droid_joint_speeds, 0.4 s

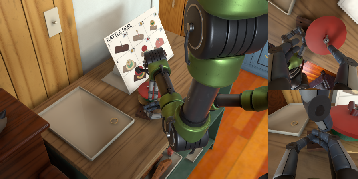R joints -28 4 56 93 -51 -12, 496 127 40, 72 60 -35, 64 -77 1, 0, tips 0 -4 144, 12 4 146, -12 4 144. L joints -15 3 95 15 -61 156, 527 76 110, 0 0 -100, 81 -58 0, 78, tips 0 50 145, 12 -45 147, -12 -46 147. Torso joints 800. Base. Camera -257 569 941, 67 -33 -67, -44 -90 0

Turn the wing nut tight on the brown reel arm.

[0.00, 0.00, 0.00, 0.00, 0.00, 0.00, 1.00, 0.000, 0.000, 0.000, 0.000, 0.000, 0.000, 0.000, 0.000, 0.000, 0.01, -0.03, 0.03, 0.01, -0.01, -0.01, 0.40, 0.000, -0.003, -0.001, 0.000, 0.000, 0.000, 0.000, 0.000, 0.000, 0.000, 0.000, 0.000, 0.000]
